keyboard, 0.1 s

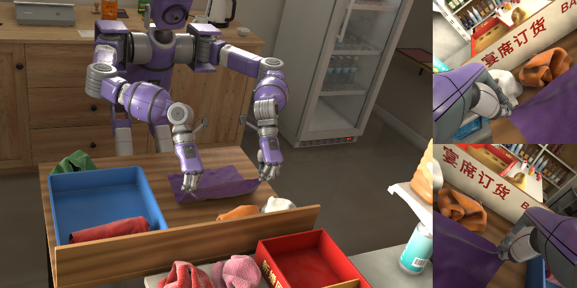R 56 824 1090, 5 100 2, 38 0 -92, 0, tips 13 42 125, 20 51 126, 4 51 126, -12 47 122. L 281 824 1183, -5 100 -2, -38 0 92, 0, tips 12 -41 125, 19 -48 125, 4 -47 125, -12 -47 122. Base. Camera 927, 8 52 85, 99 -16 0

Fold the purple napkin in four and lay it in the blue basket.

R> a2 r2 w5 k1 L> a2 r2 w6 k1
